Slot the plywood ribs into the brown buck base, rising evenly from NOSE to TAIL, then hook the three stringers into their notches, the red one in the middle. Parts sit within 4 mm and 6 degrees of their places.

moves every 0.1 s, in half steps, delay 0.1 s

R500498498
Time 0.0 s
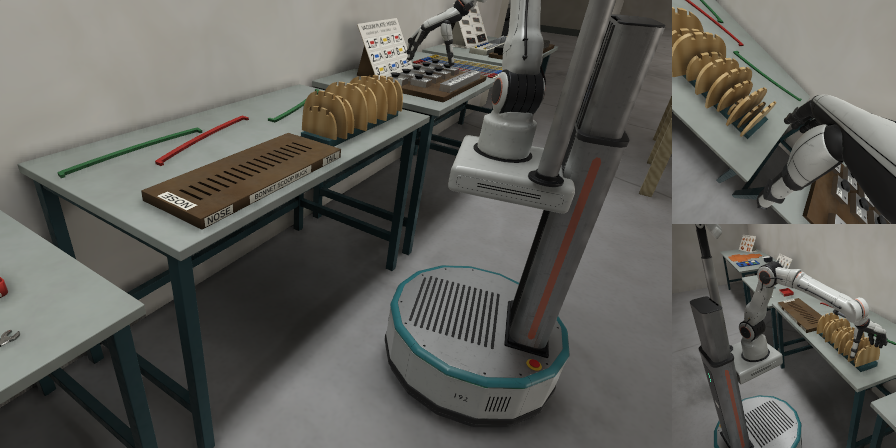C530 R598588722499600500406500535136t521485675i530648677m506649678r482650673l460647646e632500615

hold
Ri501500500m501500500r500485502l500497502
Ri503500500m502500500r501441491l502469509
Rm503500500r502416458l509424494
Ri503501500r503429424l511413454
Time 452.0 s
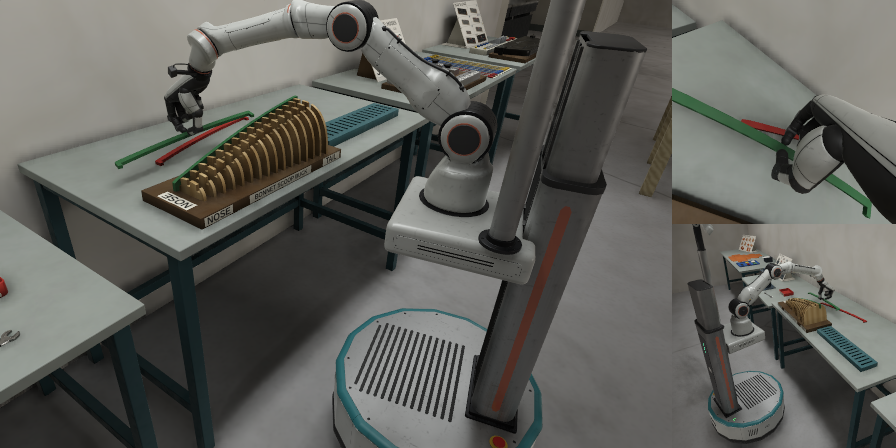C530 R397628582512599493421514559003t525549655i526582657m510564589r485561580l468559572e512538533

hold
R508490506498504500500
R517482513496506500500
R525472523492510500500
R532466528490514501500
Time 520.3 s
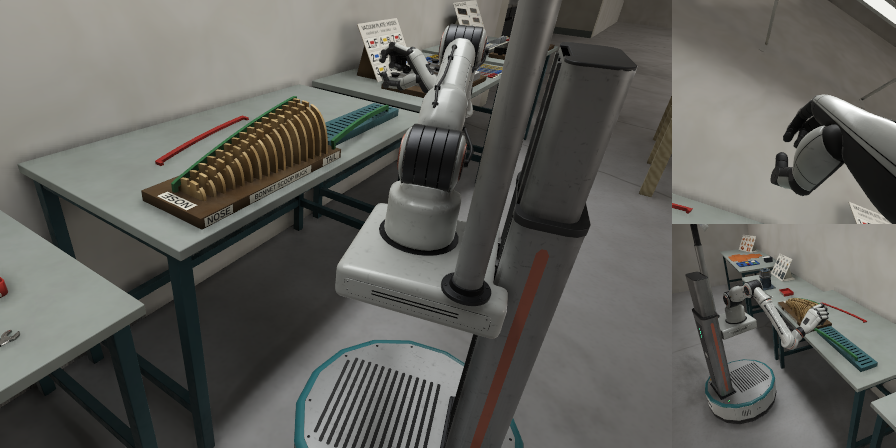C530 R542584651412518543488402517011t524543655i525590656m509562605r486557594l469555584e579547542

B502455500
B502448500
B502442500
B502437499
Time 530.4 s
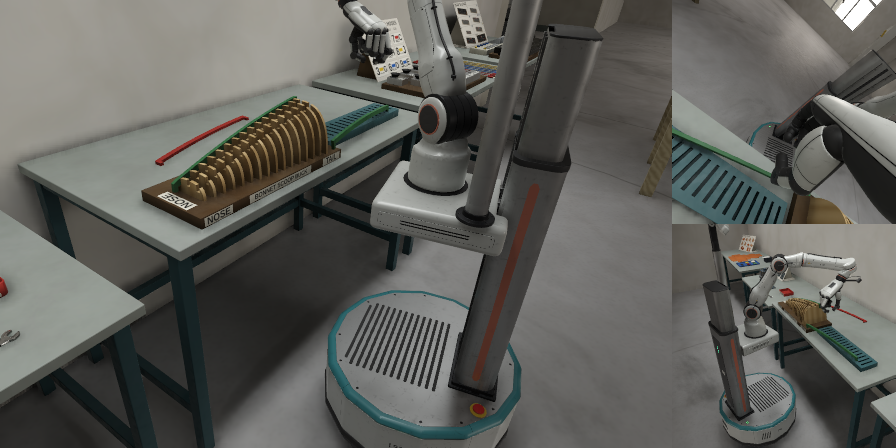C530 R531583650500600499587500451011t524543655i525590656m509562605r486557594l469555585e551512572

hold
R500516498
R500536498
R500552498500502500500
R502562498
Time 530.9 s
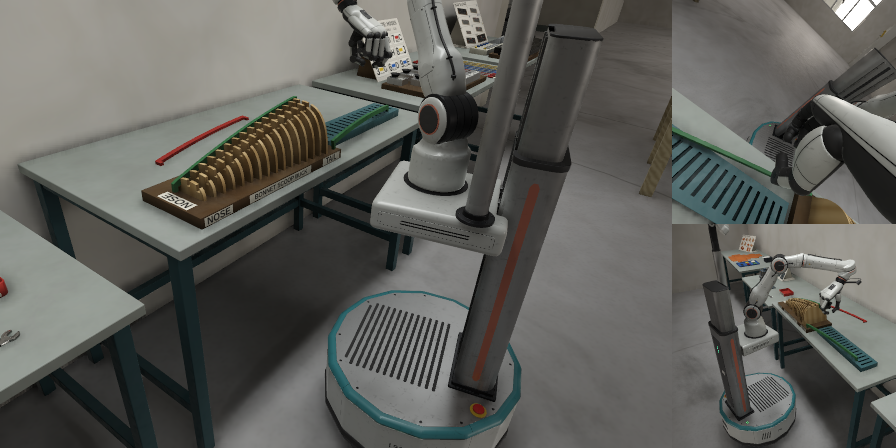C530 R531589650500600499587500451011t524543655i525590656m509562605r486557594l469555585e550512573

R502572500
R502584498
R500588498
R500584498
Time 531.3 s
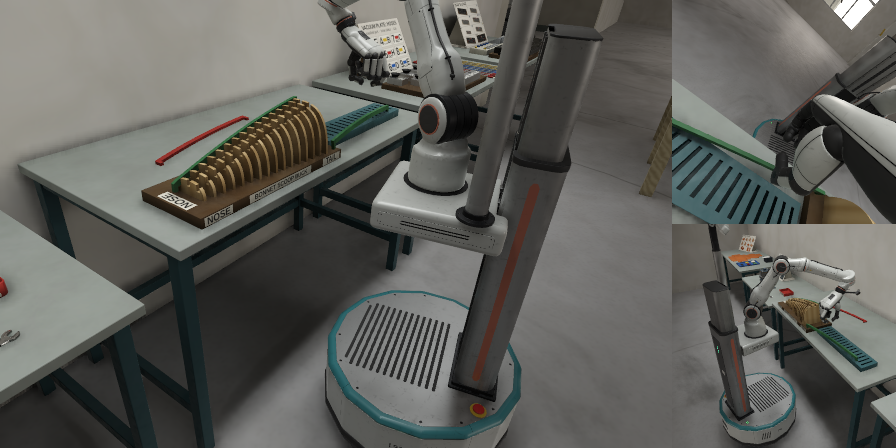C530 R531604650500600499587499450011t524543655i525590656m509562605r486557594l469555585e549514576

R500570498
R502556498
R502542498
R500526498
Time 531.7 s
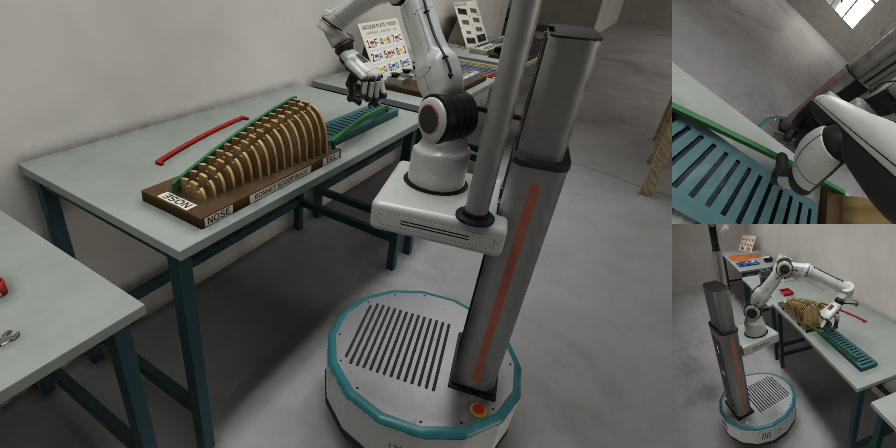C530 R531622650500600499587499450011t524543655i525590656m509562605r486557594l469555585e546518580

R500514498
hold
R502498498
hold
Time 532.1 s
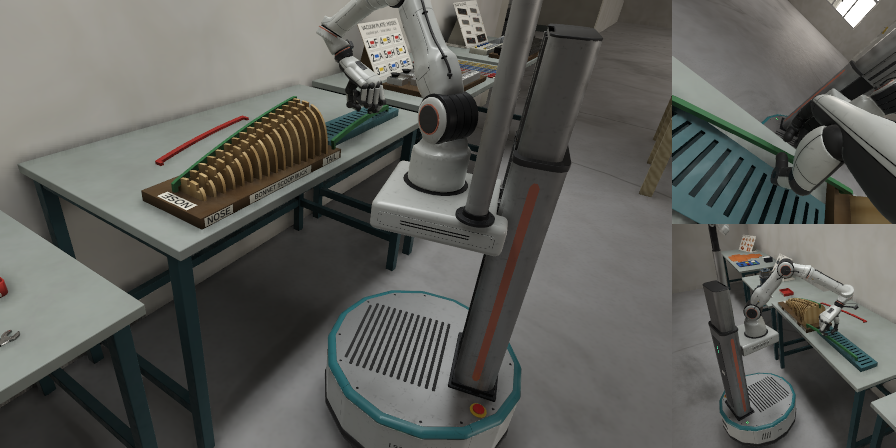C530 R531625650500600499587499450011t524543655i525590656m509562605r486557594l469555585e546519581

hold
hold
R502514494498498500500
R501528490
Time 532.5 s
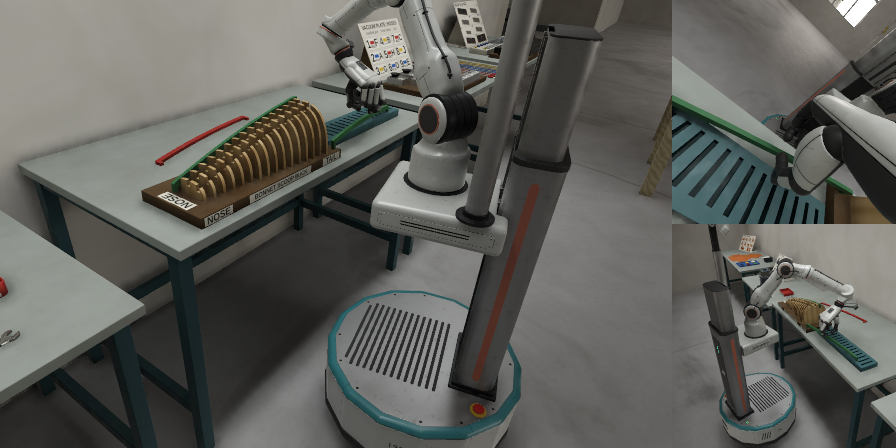C530 R531625650500600499587500450011t524543655i525590656m509562605r486557594l469555585e546518580

R501532490
R502524494
R502512498
hold
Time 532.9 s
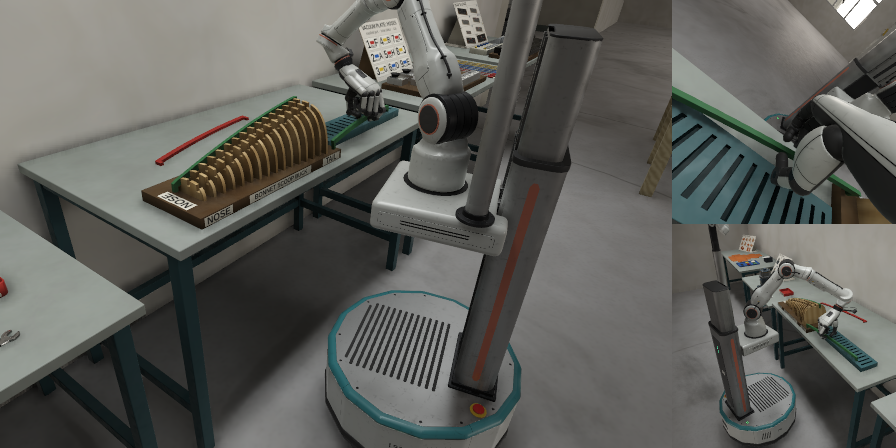C530 R531631649500600498587499451011t524543655i525590656m509562605r486557594l469555585e545520582

hold
Rt500505500i500495500
hold
hold
Rt501503500i501495500
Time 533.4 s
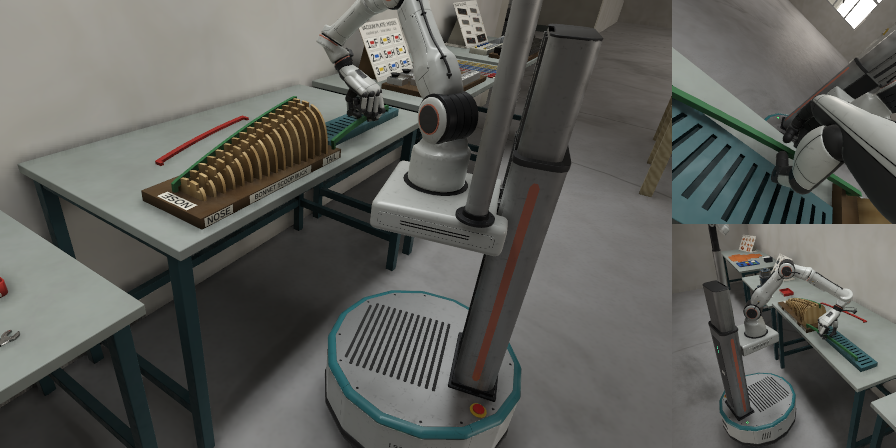C530 R531631649500600498587499451006t524547655i525587657m509562605r486557594l469555585e545520582

Ri501495500
Rt500502500i500495500
Rt500503500i500495500
Rt500504500i501495500
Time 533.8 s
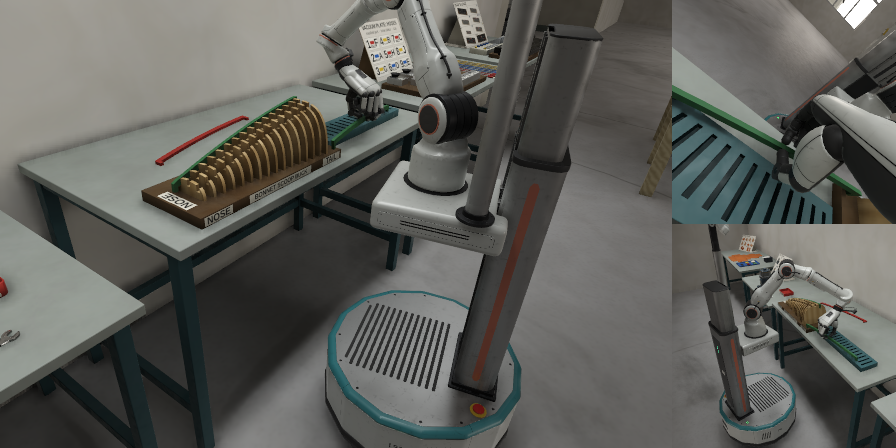C530 R531631649500600498587499451001t525550655i526582657m509562605r486557594l469555585e545520582

Rt500504500i501495500
Rt500501499i500498499
Rt500504497i500496497m500500497r500501497l501501497
Rt501507495i501494495m500499495r500500496l501501496
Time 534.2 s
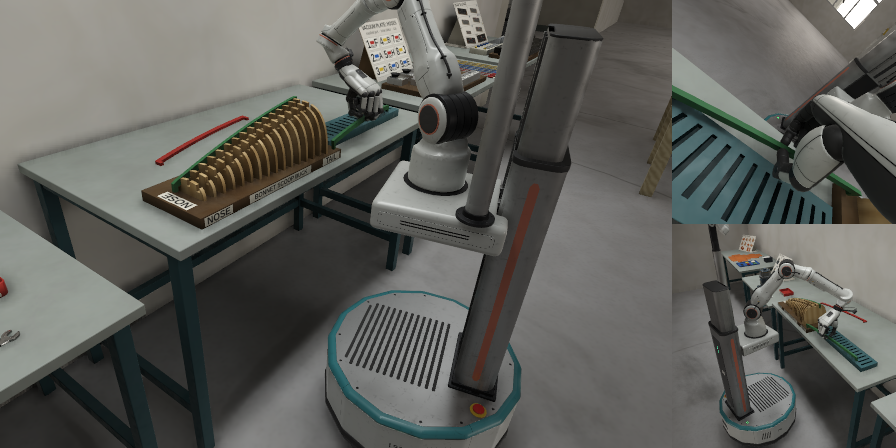C530 R531631649500600498587499451000t524551656i526579658m509562605r486557594l469555585e545520582

Rt501507496r500500496
Rt501508497i501493497m500500495r500500496l501501496
Rm500500495r500500496
Rr500500496l501501497
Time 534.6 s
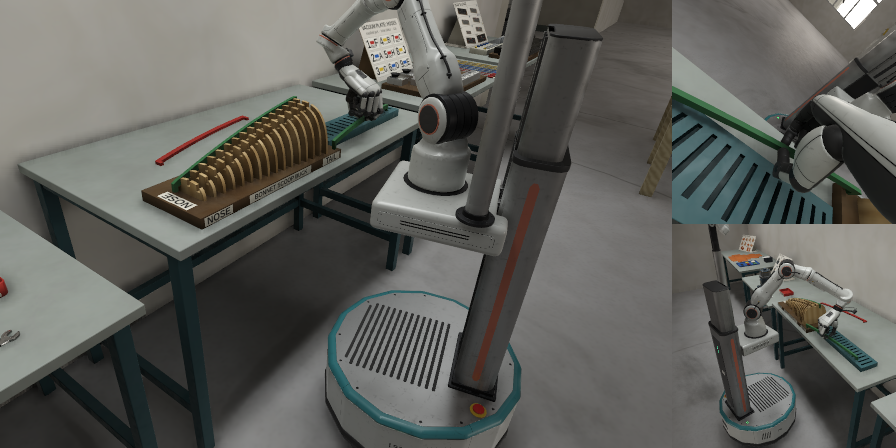C530 R531631649500600498587499451000t524552654i526578656m509561600r486557589l470557580e545520582

Rt501507497m500500496r500501496l500501497
Rm500500496r500501496l500501497
hold
Rm500501496r499501496l500501497
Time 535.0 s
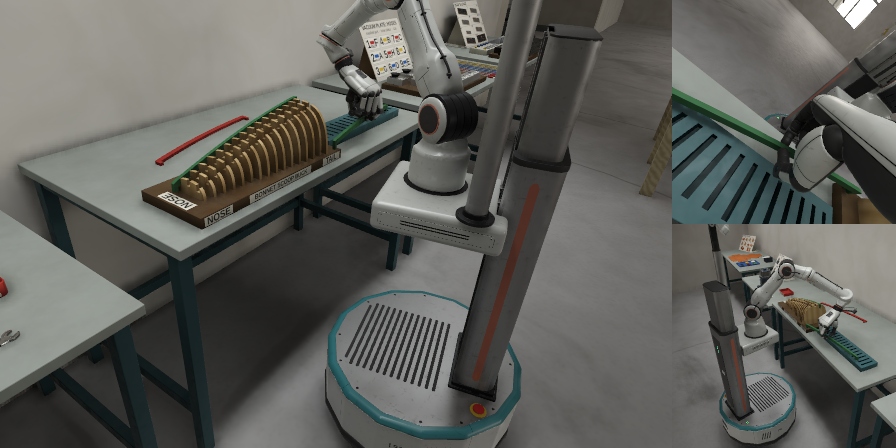C530 R531631649500600498587499451000t524552654i526578657m510562594r486558584l470558576e545520582

hold
R500494498
R500486498m500502498r500502499l500500499
R500478500500498500500
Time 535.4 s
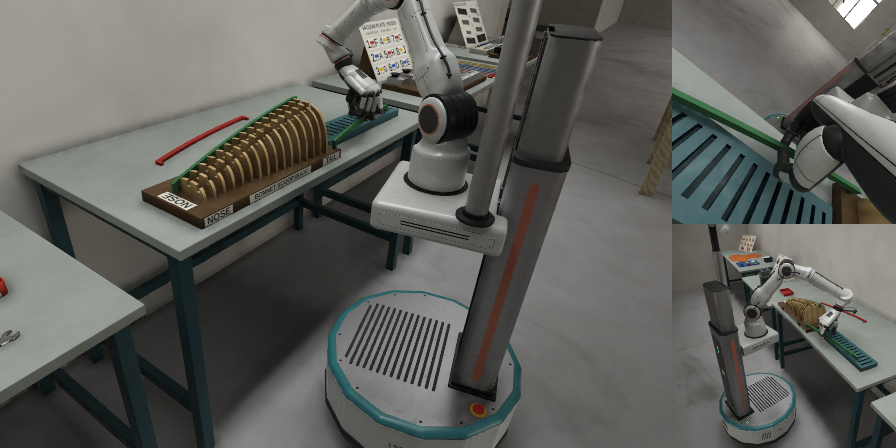C530 R531631649500600498587499451000t524552654i526578657m510563590r486558581l469559573e545519581

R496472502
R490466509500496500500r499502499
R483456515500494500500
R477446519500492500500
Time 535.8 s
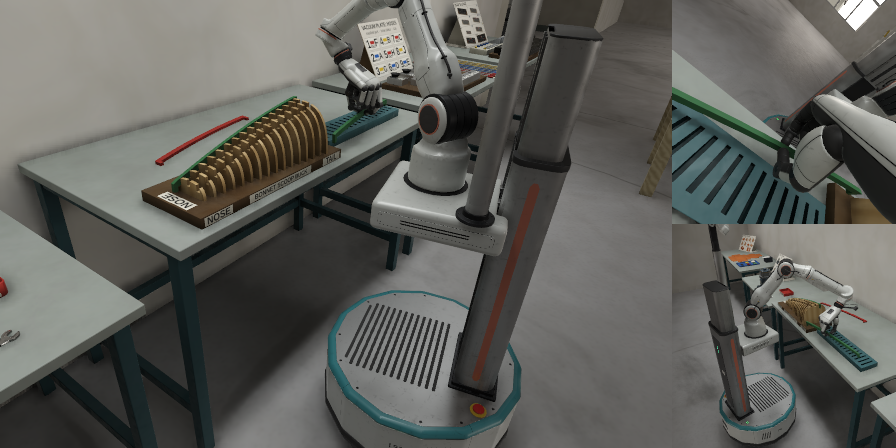C530 R530625650500600498588499453000t524552654i526578657m510564589r486560580l469559572e546519581

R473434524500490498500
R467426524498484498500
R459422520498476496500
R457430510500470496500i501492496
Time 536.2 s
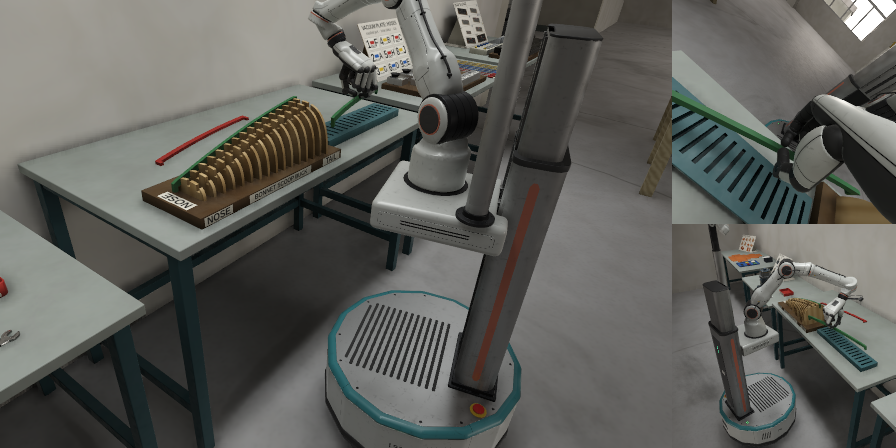C530 R524611655500600497592499461000t524552654i526578657m510564589r485561580l469559572e543520580

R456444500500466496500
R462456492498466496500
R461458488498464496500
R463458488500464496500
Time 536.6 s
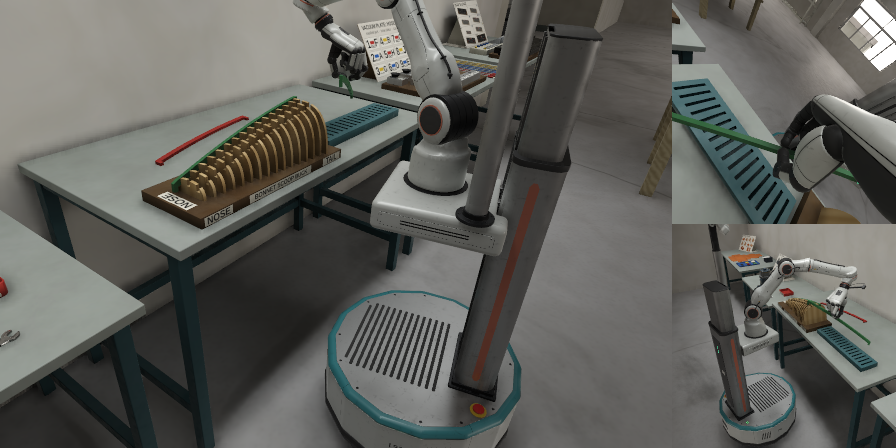C530 R514599656504600496599496484000t524552655i526577657m510564589r485561580l469559572e540519577

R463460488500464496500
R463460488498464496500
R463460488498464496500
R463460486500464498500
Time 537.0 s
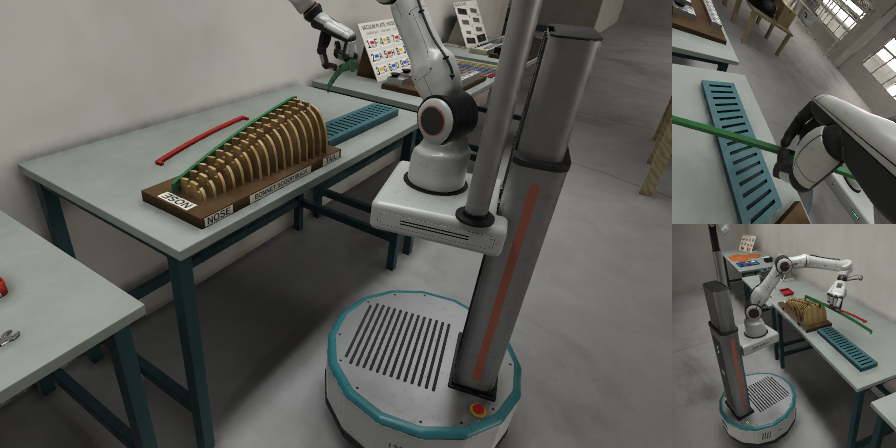C530 R506590653508600496599493513000t524552655i526577657m510564589r485561580l469559572e538516571

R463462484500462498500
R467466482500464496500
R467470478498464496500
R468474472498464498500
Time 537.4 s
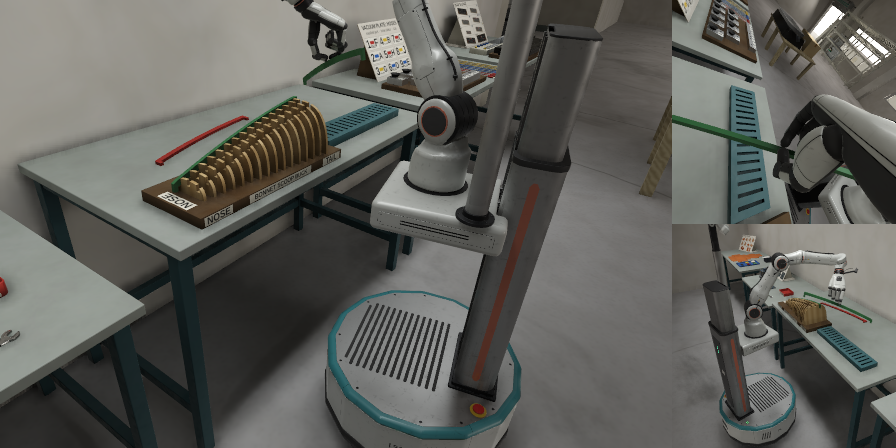C530 R498582650512599498591490540000t524552655i526577657m510564589r485561580l469559572e538512564

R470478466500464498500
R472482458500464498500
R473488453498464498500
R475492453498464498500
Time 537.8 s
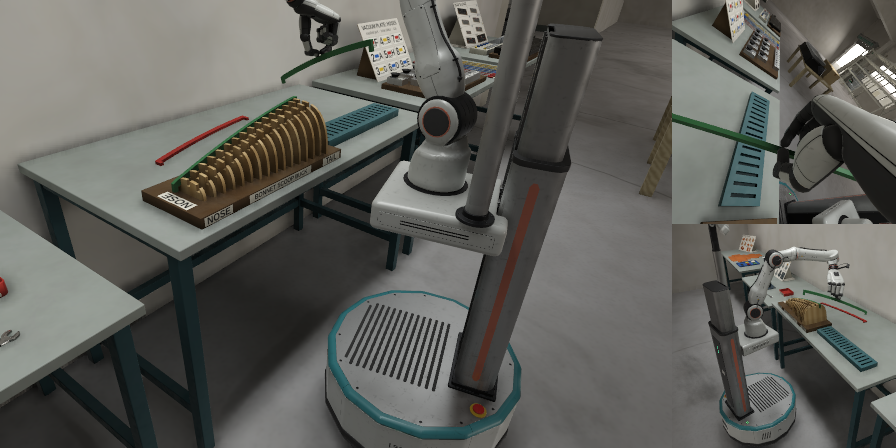C530 R491578643515599500576489564000t524552655i526577657m510564589r485561580l469559572e542507555

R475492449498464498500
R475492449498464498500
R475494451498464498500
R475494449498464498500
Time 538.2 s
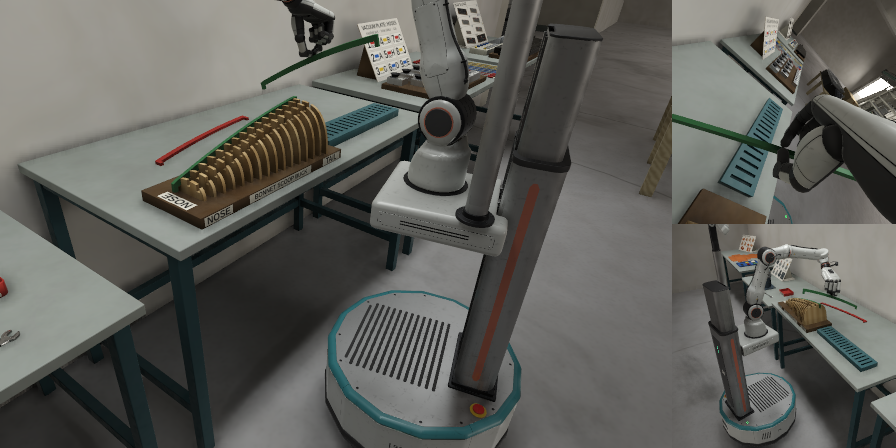C530 R486576633517598503555488583000t524552655i526577657m510564589r485561580l469559572e548503547

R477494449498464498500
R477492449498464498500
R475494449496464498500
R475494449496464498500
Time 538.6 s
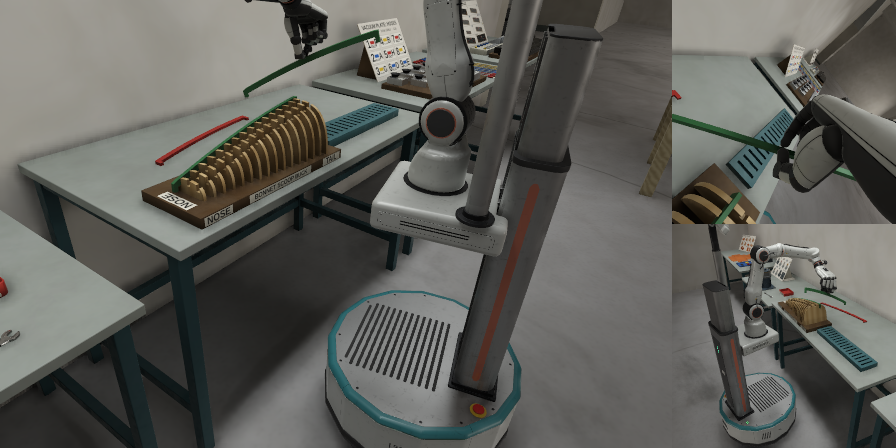C530 R480576622518598507529488595000t524552655i526577657m510564589r485561580l469559572e556500540

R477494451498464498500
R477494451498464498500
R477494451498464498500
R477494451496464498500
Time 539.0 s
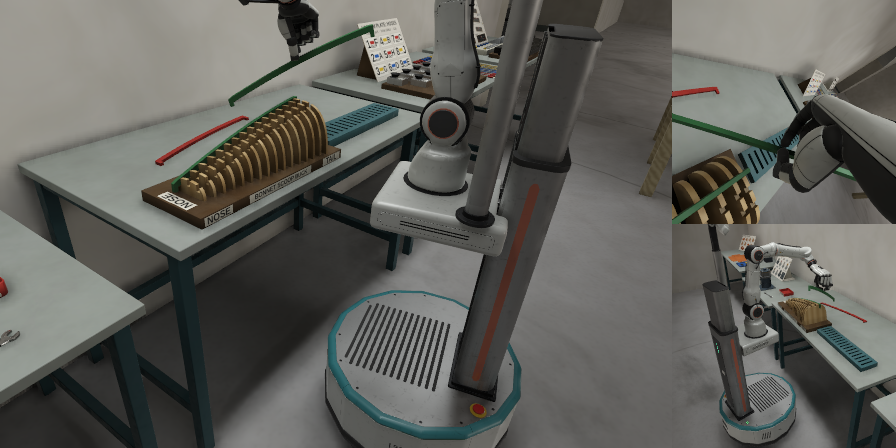C530 R475575611519598511501489599000t524552655i526577657m510564589r485561580l469559572e563498535

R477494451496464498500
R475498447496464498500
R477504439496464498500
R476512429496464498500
